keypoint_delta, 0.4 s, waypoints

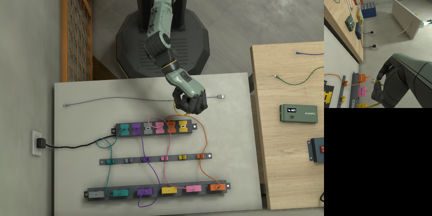R 99 1214 226, -2 64 -77, 86 -38 -34, 2, tips 22 40 129, 24 68 131, 8 55 76, -14 52 67. Base. Camera 2269, 0 98 20, 100 0 0

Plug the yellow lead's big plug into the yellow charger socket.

R484574516510457469506467481t500505498i501495498m500500499r500500500 B500500500
